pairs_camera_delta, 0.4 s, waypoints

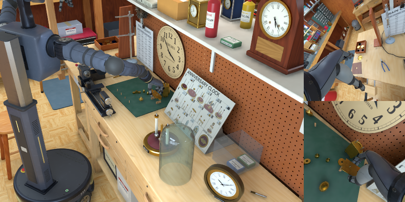R 22 -45 2012, 1 84 55, 85 -30 43, 39, tips 15 19 124, 23 73 126, 6 74 125, -10 41 57, -22 41 52. L -584 -637 2200, 0 84 54, -48 47 -74, 96, tips 15 12 123, 21 -106 124, 4 -106 125, -13 -107 122, -28 -104 102. Base. Camera 1111, 0 -84 -54

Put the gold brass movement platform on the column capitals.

R: position x=+2 y=-15 z=-25 rotation rx=+0.0 ry=+0.0 rz=-0.1 grip=-14 thumb thumb_x=+1 thumb_y=+12 thumb_z=-2 index index_x=+0 index_y=-7 index_z=-1 middle middle_x=+0 middle_y=-5 middle_z=-1 ring ring_x=+0 ring_y=+0 ring_z=+0 little little_x=+0 little_y=+0 little_z=+0 | L: position x=+0 y=+0 z=+0 | base forward=+0 left=+0 turn_left=+0.0
